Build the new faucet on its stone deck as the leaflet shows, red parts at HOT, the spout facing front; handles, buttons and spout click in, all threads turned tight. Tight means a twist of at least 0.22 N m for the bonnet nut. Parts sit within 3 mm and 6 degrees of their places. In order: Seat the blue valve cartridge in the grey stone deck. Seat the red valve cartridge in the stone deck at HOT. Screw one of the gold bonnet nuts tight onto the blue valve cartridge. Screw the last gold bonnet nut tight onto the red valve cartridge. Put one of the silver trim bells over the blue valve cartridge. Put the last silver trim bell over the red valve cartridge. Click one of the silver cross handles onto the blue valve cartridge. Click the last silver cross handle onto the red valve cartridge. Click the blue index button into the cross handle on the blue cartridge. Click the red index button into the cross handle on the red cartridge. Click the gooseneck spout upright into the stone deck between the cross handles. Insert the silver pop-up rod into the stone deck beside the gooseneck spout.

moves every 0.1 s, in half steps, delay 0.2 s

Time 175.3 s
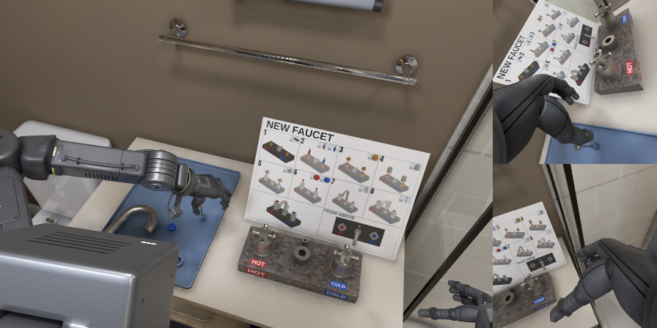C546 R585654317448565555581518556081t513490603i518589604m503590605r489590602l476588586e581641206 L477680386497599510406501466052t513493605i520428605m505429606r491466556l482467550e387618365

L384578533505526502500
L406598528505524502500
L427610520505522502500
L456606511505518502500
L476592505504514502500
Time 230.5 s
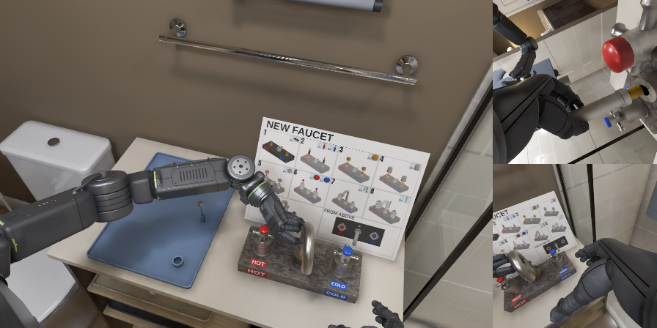C546 R547655309456565561588518544081t513490603i518589604m503590605r489590602l476588586e527641200 L534676365592537489512501599018t513480605i520449605m505449604r491464547l482465542e427653373

L496498505
L497504503
L497510501
L497512501499500502500
L499510502497500503500
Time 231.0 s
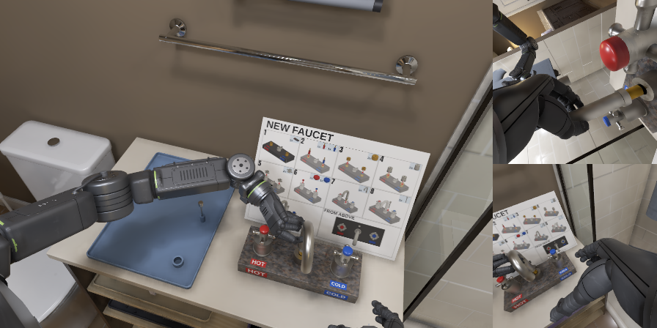C546 R547655309456565561588518544081t513490603i518589604m503590605r489590602l476588586e527641200 L534676365592536489512501599018t513480605i520449605m505449604r491464547l482465542e427652373

L501508503496502505500
L501508503495502506500
L501510503
L499510502
L497510501
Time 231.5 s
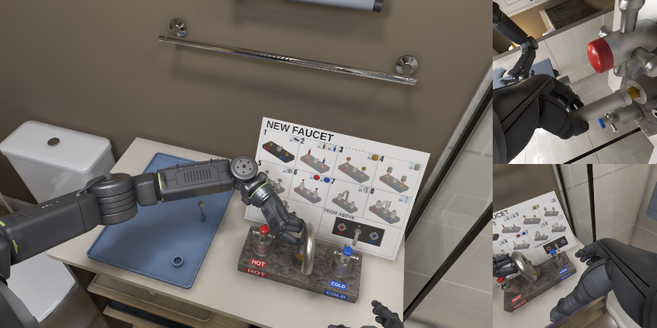C546 R547655309456565561588518544081t513490603i518589604m503590605r489590602l476588586e527641200 L535679366591539487513503599018t513480605i520449605m505449604r491464547l482465542e430652371

L496512498
L496512498
L496508498
hold
hold
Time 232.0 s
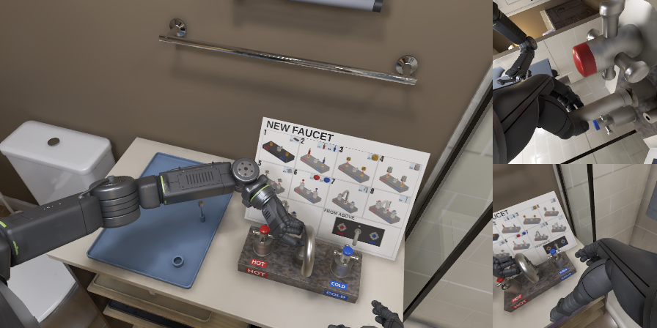C546 R547655309456565561588518544081t513490603i518589604m503590605r489590602l476588586e527641200 L535682366591540487513504599018t513480605i520449605m505449604r491464547l482465542e431653369

hold
L494498499t502486497i499506498m500507497
Lt501495499i500502499m500503499
L492496499t500501500i500499500m500499500
L487496501t500501500i500499500m500499500
L463490505t500502500i500498500m500498500
L441484509499498502500t500502500i500498500m500498500e432508539
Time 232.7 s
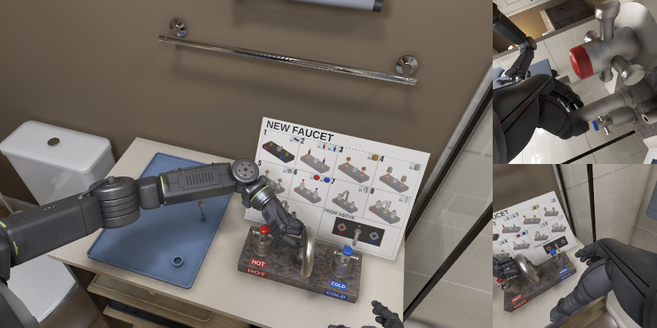C546 R547655309456565561588518544081t513490603i518589604m503590605r489590602l476588586e527641200 L535682366591540487513504599020t513481605i520448605m505448605r491464547l482465542e431653369

L440474506495488506500t500505500i500493500m500494500r500501501l500500501e420504545
L456466500491476511500t500506500i500489500m500490500l501502502e430492543
L476460496486466516500t500503500r500500504l500501503e445484534
L486456492485462519500r500501503l501502505
L489454491485460519500t500499500r500501506
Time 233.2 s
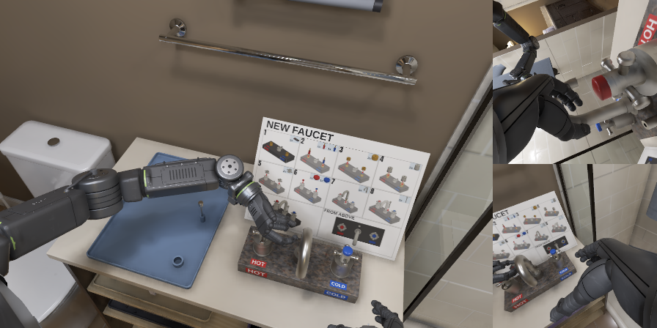C546 R547654309456565561588518544081t513490603i518589604m503590605r489590602l476588586e527641200 L527679368590542492507506600031t512485605i520441605m505441605r491465547l482465543e419654376

L487454490485460519500l500500503
L485456489485460519500r500501504l500500502
L483458488485460519500r500500502
L483460484485460519500e488394527
L482462481485460519500l501500501
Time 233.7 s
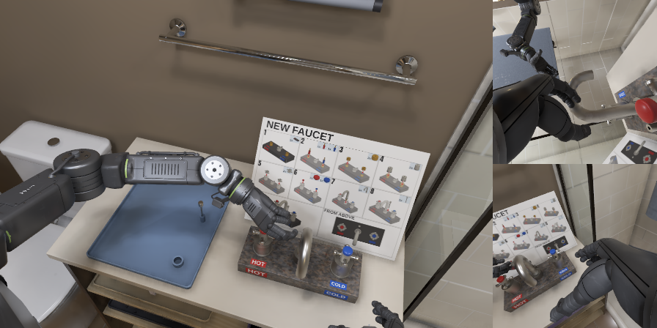C546 R547655309456565561588518544081t513490603i518589604m503590605r489590602l476588586e527641200 L524670367583555512477514596037t512486605i520436605m505436605r491466554l482467549e410646383

L485466480485464518500
L486472483486468516500e518358495
L487478481487472514500e523368482
L490480474486472516500e515452491
L493478468485466518500e507514499
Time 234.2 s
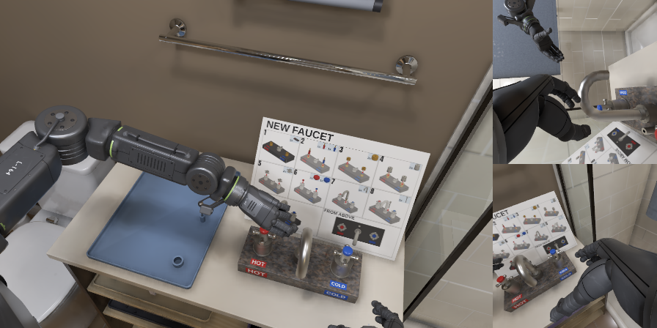C546 R547655309456565561588518544081t513490603i518589604m503590605r489590602l476588586e527641200 L522664364569567527450518585037t512486605i520436605m505436605r491466555l482467550e410620387

L501480468485460519500e515546500
L511480470485456518500e535532492
L521484468485456518500e552514482
L528490467485458519500e562502475
L532494468485458519500e566500471
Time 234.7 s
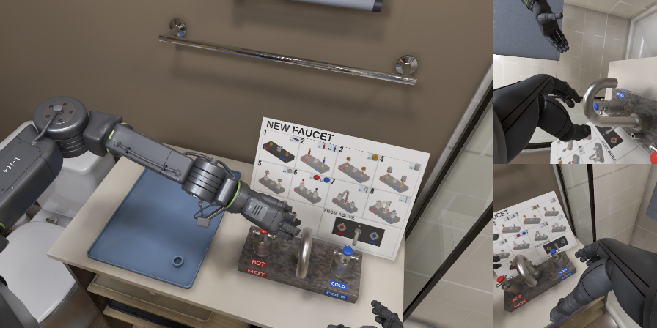C546 R547655309456566561588518544081t513490603i518589604m503590605r489590602l476588586e527641200 L521660358553578535429518568037t512486605i520436605m505436605r491466555l482467550e413617386

L532496473485460519500e571492464
L533500475486460520500e571490460
L534502478486460520500
L536502479486458520500
L536502479485458519500
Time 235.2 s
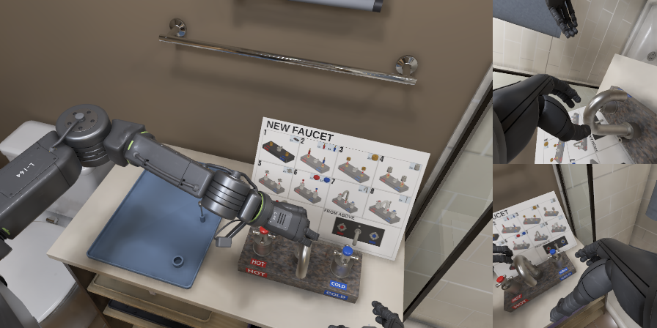C546 R547655309456565561588518544081t513490603i518589604m503590605r489590602l476588586e527641200 L527660352529588538410512542037t512486605i520436605m505436605r491466555l482467550e426616379

L531510485488464517500
L524518491490472513500
L514520498
L504512500497492503500
hold
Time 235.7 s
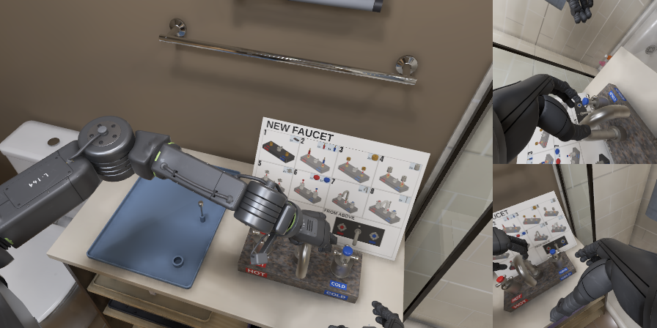C546 R547655309456565561588518544081t513490603i518589604m503590605r489590602l476588586e527641200 L534662349507594535401501516037t512486605i520436605m505436605r491466555l482467550e439616369

L496500500
hold
hold
Lt500495500i500505500m500504500
Lt500489500i500510500m500510500
Lt501490498i499505499m500504499
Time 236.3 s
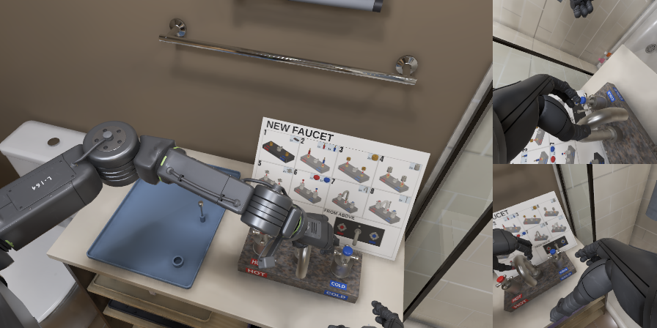C546 R547655309456565561588518544081t513490603i518589604m503590605r489590602l476588586e527641200 L534663349504594533401500512037t512486605i520436605m505436605r491466555l482467550e441617368

Lt500499500i500501500m500501500
Lt500498500i500503500m500503500
Lt501487497i499508499m500507499r500500499l500500499
Lt500501500i500501500m500500501r500501500l500501500
Lt500501500i500501500m500500501r500500501l500500501
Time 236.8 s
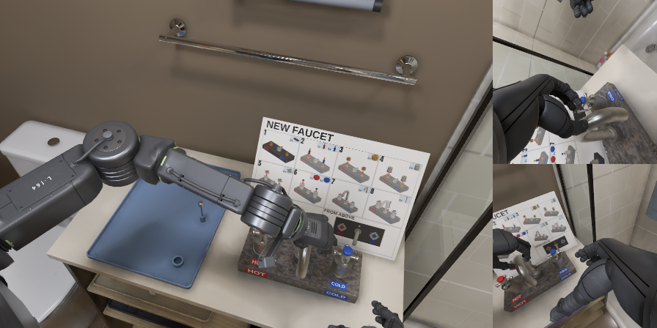C546 R547655309456565561588518544081t513490603i518589604m503590605r489590602l476588586e527641200 L534663349504594533401500512021t513477604i520444605m505443605r491466555l482467550e441617368

L493498501502504501500t501486495i499508498m500508497r500500499l500500499
L486500502503514499500t500502501i500500501m500501500r500499500l500499500
L482504505503522499500t500496499i500502499m500503499
L485512509t499509503i501495501m500497502r500500501l500500501
L491516509500510500500
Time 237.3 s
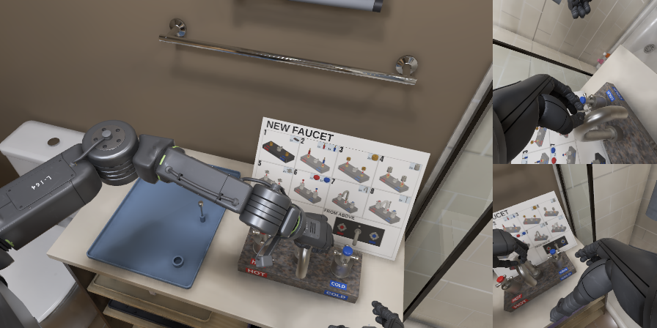C546 R547655309456565561588518544081t513490603i518589604m503590605r489590602l476588586e527641200 L534663349505594534401500516007t513468603i519449605m505449604r492466555l482467549e440617369

L496520509
L497518507500504500500m500499500
L493512506500510500500
L489506504500514500500
L489502504
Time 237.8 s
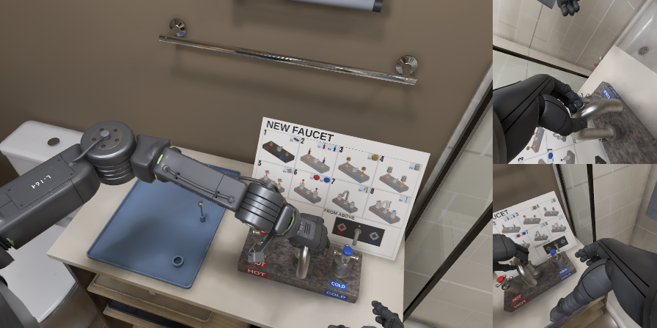C546 R547655309456565561588518544081t513490603i518589604m503590605r489590602l476588586e527641200 L533667351508594534403500523016t512475605i520446605m505447605r492466556l482467550e438619371

L493498501i500501500
L495492498
L496484494t500499499
L495480491
L495478491
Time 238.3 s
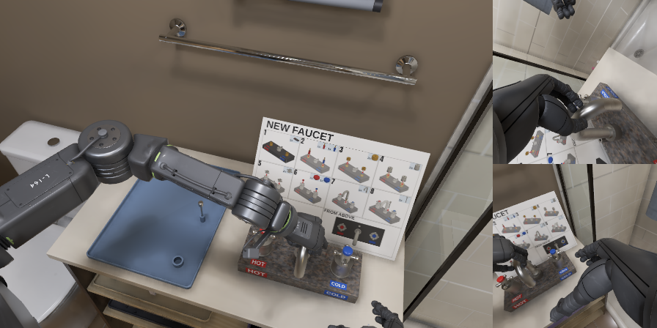C546 R547655309456565561588518544081t513490603i518589604m503590605r489590602l476588586e527641200 L532667351510594533404500529017t512476605i520446605m505446605r492466556l482467550e436620372

hold
L495492498
Lt500500501
hold
hold
Lt500498500i500502500m500502500
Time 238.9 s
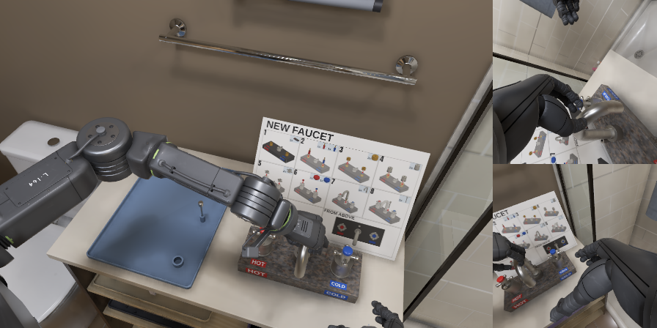C546 R547655309456565561588518544081t513490603i518589604m503590605r489590602l476588586e527641200 L531664350510594533404500528016t512475605i520447605m505446605r492466556l482467550e436618372

Lt500494500i500505500m500505500
hold
Li500504500m500505500
Lt501492498i499504499m500504499r500500499l501500499
Lt500499500i500502500m500502500r500500499l501500500
Lr500501500
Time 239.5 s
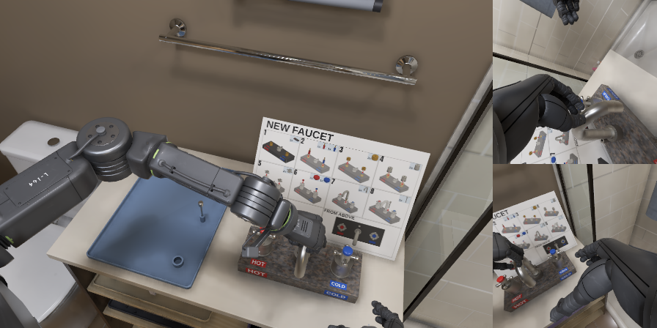C546 R547655309456565561588518544081t513490603i518589604m503590605r489590602l476588586e527641200 L531664350510594533404500528005t513469605i520452605m505452605r492466556l482467550e436618372

L497502501r500500501
L497506501
L498510504
L498512504
L498512505e500504500
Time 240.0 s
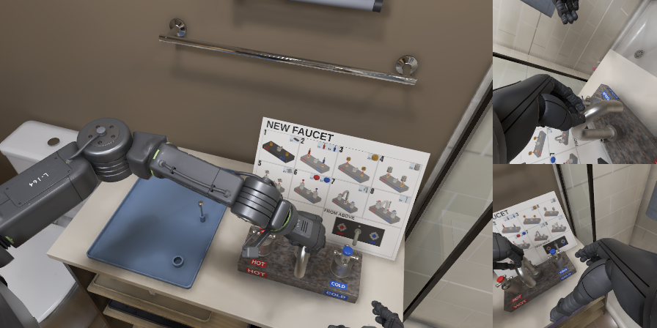C546 R547655309456565561588518544081t513490603i518589604m503590605r489590602l476588586e527641200 L531665350510594533404500528002t513468605i520453605m505453605r492466556l483467550e436618372

L498514505500502500500e500506500
L499518508m500497502e500508500
L500522509e503508497
L501524512m500496503e503514499
L501528513t501499499m500495503e500514500
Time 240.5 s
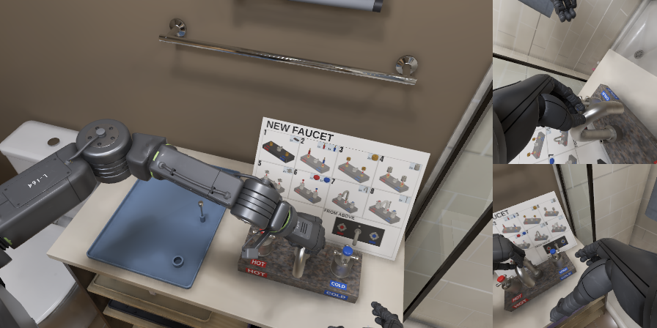C546 R547654308456565561588518544081t513490603i518589604m503590605r489590602l476588586e527641200 L532666350511594533404500530002t512469605i520453605m505455603r492466556l483467550e436619372

L501528513
Lm501494504
R502498505 L498502504m501494505
Lt502498500
Li500499500m501493506
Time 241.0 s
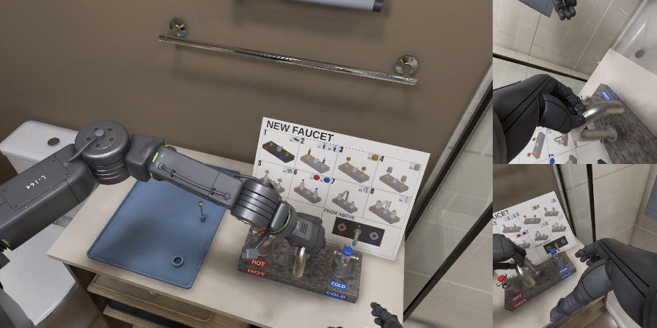C546 R546654308456565562588518544081t513490603i518589604m503590605r489590602l476588586e527641200 L532666350511593534404500529003t512470604i520453605m505455603r492466556l483467550e437619372

Lm501492505
Lm501491506
Lt501498500m501490505
L490496507498500499500t501504500i500495500m500489502
L477476516497500501500t501511500i500490500m499492497
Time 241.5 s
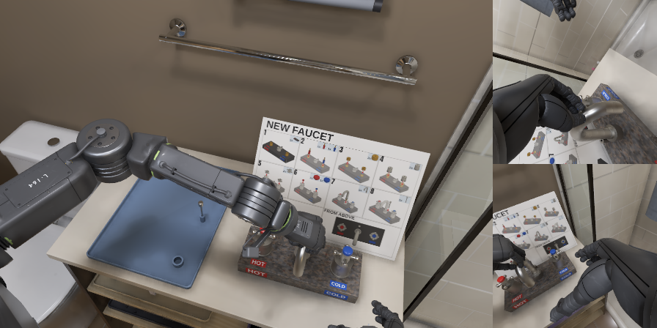C546 R547654309456565561588518544081t513490603i518589604m503590605r489590602l476588586e527641201 L532666351510594534404500529005t512468604i520452605m506449608r492466556l483467550e436619372

L457462533496500500500t502520500i500485500m499491496
L430456554493500501500t500520500i500484500m500490497
L409464571490500502500t499512500m500492499
L397476583488500503500e398494555
L392486587488498503500
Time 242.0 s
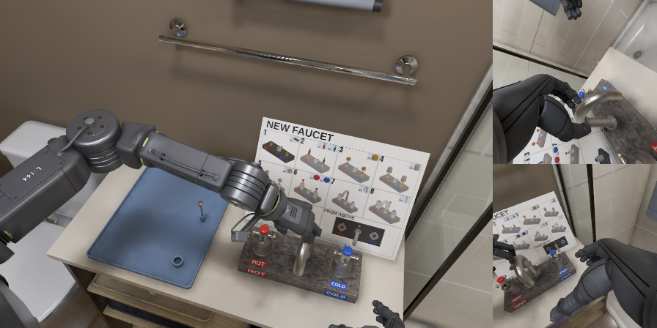C546 R547654309456565561588518544081t513490603i518589604m503590605r489590602l476588586e527641200 L525661357510595531404500529039t514487604i520436605m505435605r492466556l483467550e430617377

L392496587488498503500
L391504587488498503500
L392508587489500506500
L392516587489500506500
L393526586489500506500e400522512
